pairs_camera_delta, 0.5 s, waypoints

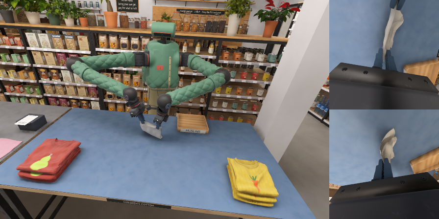R -144 82 1044, 32 84 43, 40 -53 74, 3. L -41 110 1008, -19 74 64, 41 -53 74, 9. Base. Camera 711, 5 -87 -49

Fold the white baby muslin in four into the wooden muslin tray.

R: position x=+16 y=-44 z=-15 rotation rx=+0.4 ry=-1.4 rz=-0.5 grip=+2 | L: position x=+17 y=-46 z=-14 rotation rx=+0.0 ry=-1.1 rz=-0.6 grip=-4 | base forward=+0 left=+0 turn_left=+0.0
